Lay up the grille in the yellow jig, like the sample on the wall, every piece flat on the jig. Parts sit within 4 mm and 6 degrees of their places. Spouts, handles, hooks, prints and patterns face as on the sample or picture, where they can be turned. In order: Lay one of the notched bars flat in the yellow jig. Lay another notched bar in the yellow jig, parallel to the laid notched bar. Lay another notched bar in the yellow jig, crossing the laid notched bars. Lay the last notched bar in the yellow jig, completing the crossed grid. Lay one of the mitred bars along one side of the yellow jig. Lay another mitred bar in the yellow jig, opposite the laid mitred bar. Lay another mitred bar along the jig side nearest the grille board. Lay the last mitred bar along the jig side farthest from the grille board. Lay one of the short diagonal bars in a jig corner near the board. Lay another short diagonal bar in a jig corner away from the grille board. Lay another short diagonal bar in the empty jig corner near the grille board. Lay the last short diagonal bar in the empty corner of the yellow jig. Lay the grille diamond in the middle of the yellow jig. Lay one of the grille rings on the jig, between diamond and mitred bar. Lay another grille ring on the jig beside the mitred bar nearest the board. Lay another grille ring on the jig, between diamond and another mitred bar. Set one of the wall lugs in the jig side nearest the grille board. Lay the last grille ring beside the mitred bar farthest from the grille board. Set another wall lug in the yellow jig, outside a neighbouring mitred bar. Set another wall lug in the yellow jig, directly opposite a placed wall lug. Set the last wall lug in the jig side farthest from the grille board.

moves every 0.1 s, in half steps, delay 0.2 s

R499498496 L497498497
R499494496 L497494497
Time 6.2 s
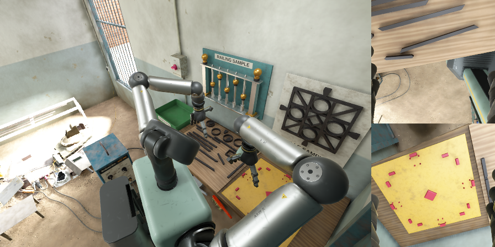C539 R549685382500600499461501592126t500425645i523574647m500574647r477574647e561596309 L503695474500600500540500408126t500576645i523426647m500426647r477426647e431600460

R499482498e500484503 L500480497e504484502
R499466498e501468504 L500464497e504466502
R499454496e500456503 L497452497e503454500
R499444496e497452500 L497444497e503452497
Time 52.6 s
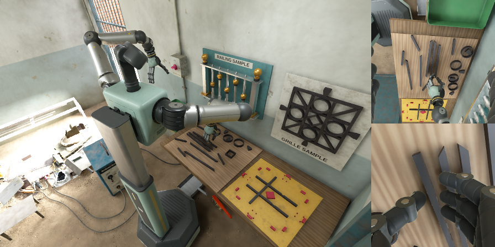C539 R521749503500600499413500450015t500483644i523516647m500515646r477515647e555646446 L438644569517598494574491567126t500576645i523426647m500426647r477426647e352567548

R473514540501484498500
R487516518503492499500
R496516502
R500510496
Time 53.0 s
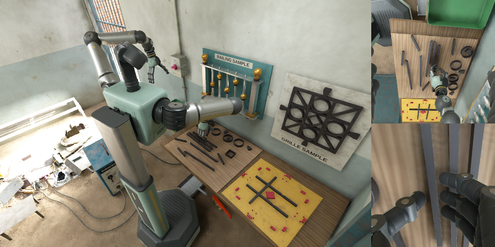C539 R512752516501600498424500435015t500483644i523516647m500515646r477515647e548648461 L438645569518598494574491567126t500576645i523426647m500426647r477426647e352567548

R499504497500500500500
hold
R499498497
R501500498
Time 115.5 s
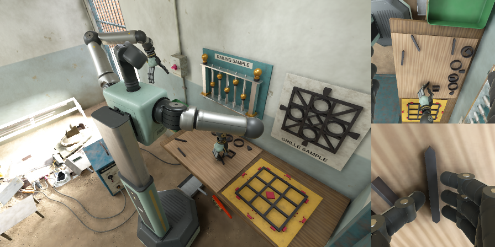C539 R536758465501600499404500473017t500482644i523517647m500517646r477517647e559644409 L438644569518598494574491567126t500576645i523426647m500426647r477426647e352567549

hold
R498500499
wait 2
R498500499t500502500i500497500m500497500r500497500
R498502499t500504500i500495500m500495500r500495500
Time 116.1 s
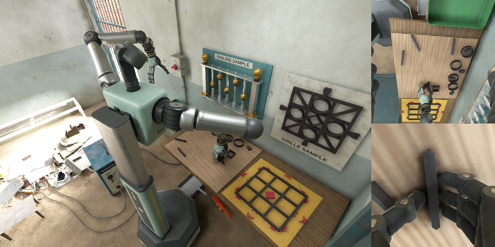C539 R535760465501600499404500473017t500482644i523517647m500517646r477517647e559645409 L438644569518598494574491567126t500576645i523426647m500426647r477426647e352567549

hold
Rt500504500i500495500m500495500r500495500
Rt500504500i500495500m500495500r500495500
Rt500499500i500495500m500499500r500495500
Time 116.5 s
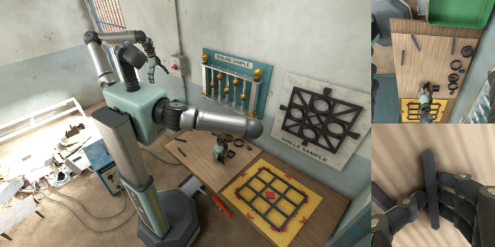C539 R535760465501600499404500473011t500484644i523513647m500513647r477513647e559645410 L438644569518598494574491567126t500576645i523426647m500426647r477426647e352567549

Rt500502499i500499499m500499499r500499499
Rt500507497i500497498m500497498r500497498
Rt500514495i500496498m500494498r500495498
Rt500514494i500494497m500493497r500494497
R498492499i500494498
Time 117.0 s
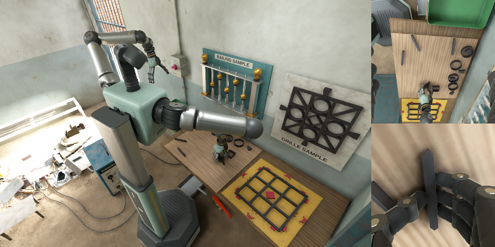C539 R535760465501600499404500473009t500485645i523511646m500511646r477511646e559645410 L438644569518598494574491567126t500576645i523426647m500426647r477426647e352567549

R498484499r500493498
R498472499t500512495
R502464497
R520462487500504500500
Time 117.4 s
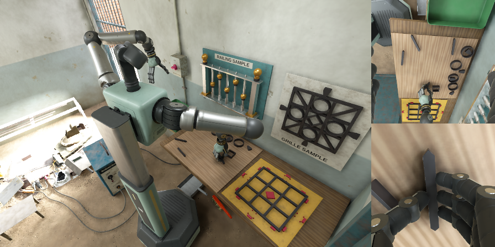C539 R535758465501600499404500473007t500486644i523511646m500511646r477511646e559645409 L438644569518598494574491567126t500576645i523426647m500426647r477426647e352567549

R540468473500508500500
R563476459498510499500
R577484449497514501500
R584488444497516501500
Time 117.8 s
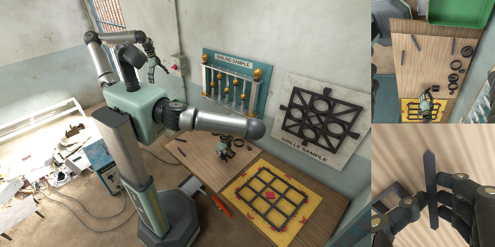C539 R542751462501600499403500477007t500486644i523511646m500511646r477511647e558641403 L438644569518598494574491567126t500576645i523426647m500426647r477426647e352567549

R589492444498516499500
R588496446498514499500
R586498445498516499500
R585498447497516498500e494488482
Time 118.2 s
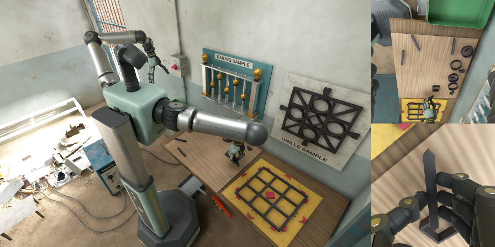C539 R560750450500600497401500488007t500486644i523511646m500511646r477511647e556637391 L438644569518598494574491567126t500576645i523426647m500426647r477426647e352567549

R583498446497516498500e498488492
R585500447498516499500
R586502445498516499500
R579506448498514499500
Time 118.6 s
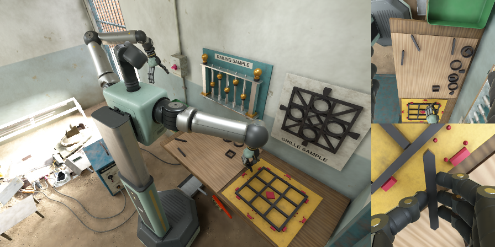C539 R579750438500600495400500500007t500486644i523511646m500511646r477511647e554635387 L438644569518598494574491567126t500576645i523426647m500426647r477426647e352567549

R570508456497512501500
R554512465497510501500
R535516477498506499500
R516520486499504497500
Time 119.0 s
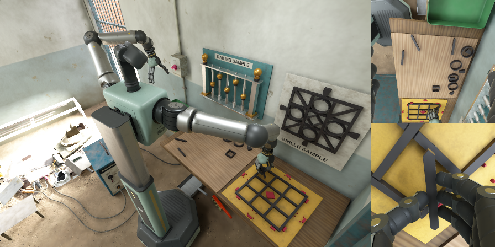C539 R596752427499600493401499510007t500486644i523511646m500511646r477511647e555635388 L438644569518598494574491567126t500576645i523426647m500426647r477426647e352567549

R502518497
R497510501
hold
hold
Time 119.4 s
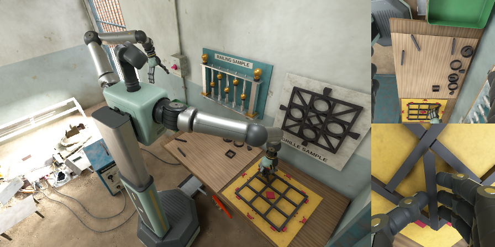C539 R599756425499600493401500512007t500486644i523511646m500511646r477511647e556638391 L438644569517598494574491567126t500576645i523426647m500426647r477426647e352567549

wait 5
R496496500500498500500
R496498500502496501500i500493497r500493496
R497500501
R498504499
